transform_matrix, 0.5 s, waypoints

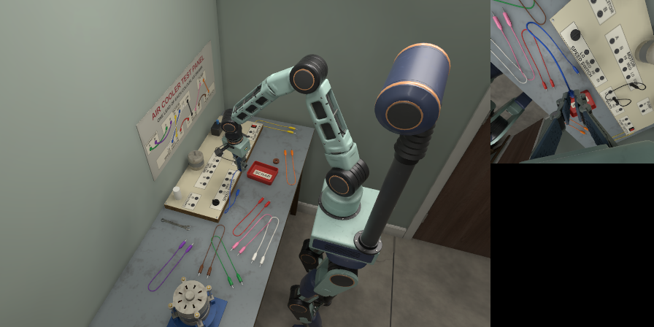R 445 -118 194, -6 -16 -99, 94 -34 0, 11. Base. Camera 89 813 1245, 24 -65 -72, -95 -32 -2
matrix: 0.338 0.939 -0.063 0.445 0.926 -0.344 -0.157 -0.118 -0.169 -0.005 -0.986 0.194; gripper: 0.011
base: 0.000 0.000 0.000

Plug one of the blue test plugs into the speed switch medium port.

matrix: 0.490 0.868 0.082 0.474 0.854 -0.497 0.157 -0.125 0.176 -0.007 -0.984 0.186; gripper: 0.000
